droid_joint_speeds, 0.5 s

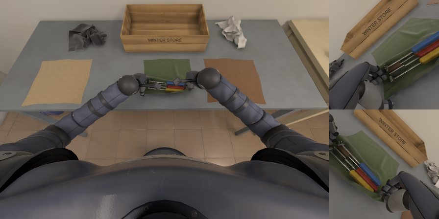R joints 25 32 -45 120 17 -87 48, 472 -120 48, -5 0 -100, 99 9 -5, 0, tips 15 52 119, 21 56 125, 3 57 125, -13 50 122, -27 52 110. L joints 24 31 -50 116 8 -82 53, 484 109 23, 3 0 -100, -100 5 -3, 48, tips 15 -15 124, 21 -78 125, 4 -79 125, -13 -78 122, -27 -81 110. Torso joints 709. Base. Head 0 66. Camera 110 0 597, 41 0 -91, 0 -100 0

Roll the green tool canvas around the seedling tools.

[0.00, 0.00, 0.00, 0.00, 0.00, 0.00, 0.00, 1.00, 0.000, 0.000, 0.000, 0.000, 0.000, 0.000, 0.000, 0.000, 0.000, 0.000, 0.000, 0.000, 0.000, 0.000, 0.000, -0.02, 0.00, -0.01, -0.03, -0.02, 0.04, 0.00, 0.51, 0.000, 0.000, 0.002, 0.000, 0.000, 0.000, 0.000, 0.002, 0.000, 0.000, 0.000, 0.000, 0.000, 0.000, 0.000, 0.000, 0.000, 0.000, 0.000, 0.00, 0.00]
